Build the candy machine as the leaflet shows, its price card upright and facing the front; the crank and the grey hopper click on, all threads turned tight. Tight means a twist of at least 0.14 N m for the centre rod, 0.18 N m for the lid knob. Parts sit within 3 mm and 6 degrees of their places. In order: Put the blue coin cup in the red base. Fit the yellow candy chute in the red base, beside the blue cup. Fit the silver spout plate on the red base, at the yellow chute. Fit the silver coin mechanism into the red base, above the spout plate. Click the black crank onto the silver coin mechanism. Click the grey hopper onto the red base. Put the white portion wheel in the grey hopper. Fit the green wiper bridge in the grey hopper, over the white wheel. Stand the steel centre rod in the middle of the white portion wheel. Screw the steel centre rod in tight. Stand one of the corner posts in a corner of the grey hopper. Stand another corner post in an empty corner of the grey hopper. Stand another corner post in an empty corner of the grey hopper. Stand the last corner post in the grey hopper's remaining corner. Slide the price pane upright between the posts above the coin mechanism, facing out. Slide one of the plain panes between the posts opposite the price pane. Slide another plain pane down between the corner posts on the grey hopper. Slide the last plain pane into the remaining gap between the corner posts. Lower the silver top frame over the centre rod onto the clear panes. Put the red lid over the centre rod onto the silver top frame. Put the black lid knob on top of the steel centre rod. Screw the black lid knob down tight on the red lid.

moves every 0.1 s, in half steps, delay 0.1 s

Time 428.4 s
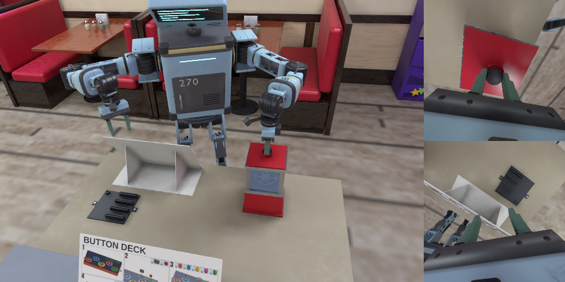C535 R396683529510598486417501444060e335643588 L547695505499600500528501596033e584645573

L504498499501606498500e501494503
L504498499499608497500
L504498499498608499500
L504498499500606500500
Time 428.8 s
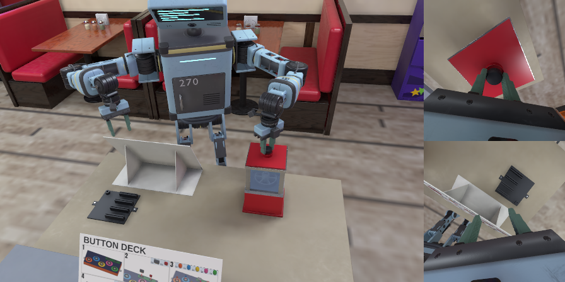C535 R396683529510598486417501444060e335643588 L547695505500600500588500547033e584645573

L503498499501596498500e500492500
L503498499498580499500
L503498499498556499500
hold
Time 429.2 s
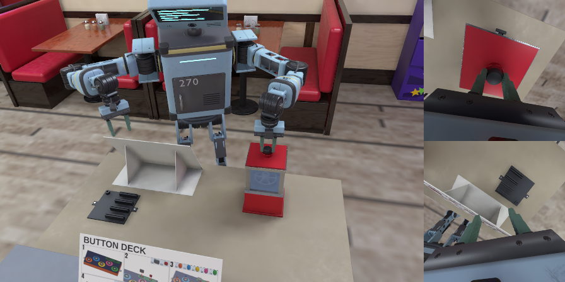C535 R396683529510598486417501444060e335643588 L547695505500600500598500478033e584644573

L503498499500506500500
hold
hold
L501498498498498499512
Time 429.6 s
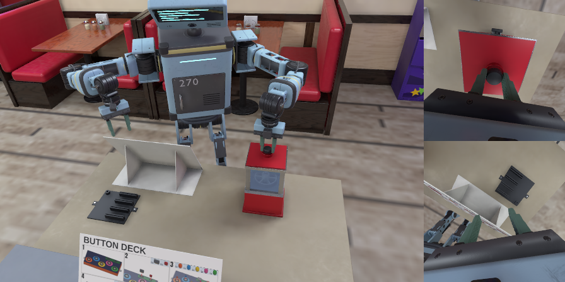C535 R396683529510598486417501444060e335643588 L547695505500600500594500467033e584644573

hold
L500498500500500500500
hold
L500500500500486500500
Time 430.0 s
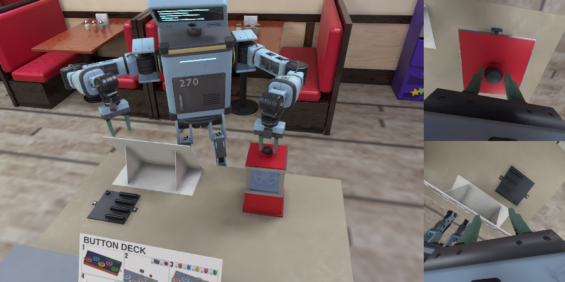C535 R396683529510598486417501444060e335643588 L548695505500600499595500468045e584644573

L500500500500460500500
L500502500500432500500
L500502500500410500500e498498499
L500500500500398500500
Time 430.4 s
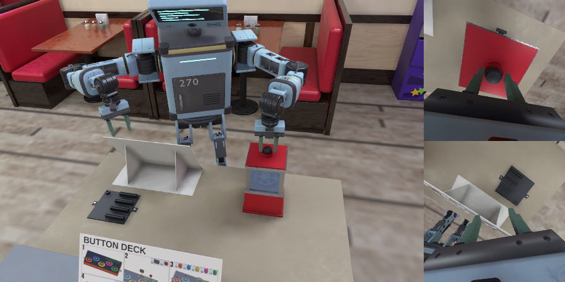C535 R396683529510598486417501444060e335643588 L548695505500600499600500495045e584645573

L500498500500394500500
L499502502502392501500
L500500500500392500500e500498500
L500500500500392500500
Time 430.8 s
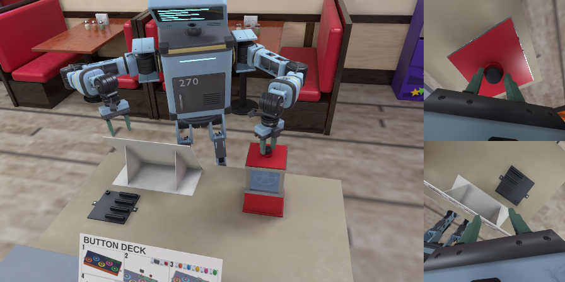C535 R396684529510598486417501444060e335643588 L548695505500600500575500566045e584645573

L500498500500394500500
L500502500500394500500
L500500500500392500500e500498500
L500500500500392500500
